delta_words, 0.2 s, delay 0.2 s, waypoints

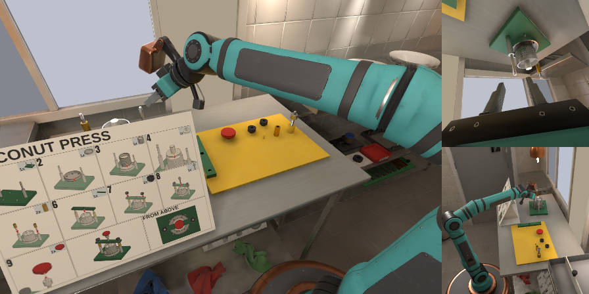R -187 317 597, -71 65 28, -38 -1 -92, 44. Base. Camera 533, 1 64 77, 100 -1 0

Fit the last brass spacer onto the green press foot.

R right 113 up 5 away 11 tipaway 1 cw 18 tipleft 1 B500500500
